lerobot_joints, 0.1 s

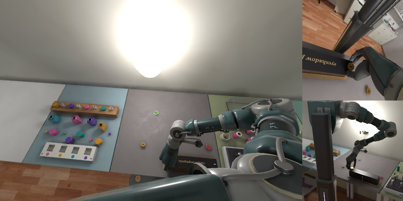R joints 46 53 -107 114 -98 53 86, 176 -125 87, -1 0 -100, -85 53 1, 33, tips 15 22 124, 24 70 125, 6 70 125, -10 40 61, -22 40 55. Torso joints 896. Base. Camera 120 -17 822, 52 -9 -85, -17 -99 0
{"j1.pos": 46.3, "j2.pos": 52.9, "j3.pos": -107.1, "j4.pos": 113.5, "j5.pos": -97.5, "j6.pos": 53.2, "j7.pos": 86.4, "grip.pos": 34, "thumb_x.pos": 15.0, "thumb_y.pos": 22.3, "thumb_z.pos": 124.3, "index_x.pos": 23.7, "index_y.pos": 70.2, "index_z.pos": 125.1, "middle_x.pos": 5.9, "middle_y.pos": 69.6, "middle_z.pos": 124.5, "ring_x.pos": -9.5, "ring_y.pos": 40.4, "ring_z.pos": 61.1, "little_x.pos": -21.8, "little_y.pos": 40.3, "little_z.pos": 54.6, "t1.pos": 896.0, "forward.pos": 0.0, "left.pos": 0.0, "turn_left.pos": 0.0}

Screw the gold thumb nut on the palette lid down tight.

{"j1.pos": 50.8, "j2.pos": 44.2, "j3.pos": -111.5, "j4.pos": 111.8, "j5.pos": -99.3, "j6.pos": 66.6, "j7.pos": 73.6, "grip.pos": 34, "thumb_x.pos": 15.1, "thumb_y.pos": 23.5, "thumb_z.pos": 124.4, "index_x.pos": 23.6, "index_y.pos": 70.2, "index_z.pos": 125.1, "middle_x.pos": 5.9, "middle_y.pos": 70.3, "middle_z.pos": 125.3, "ring_x.pos": -9.5, "ring_y.pos": 40.4, "ring_z.pos": 63.4, "little_x.pos": -21.8, "little_y.pos": 40.3, "little_z.pos": 56.6, "t1.pos": 895.7, "forward.pos": 0.0, "left.pos": 0.0, "turn_left.pos": 0.0}
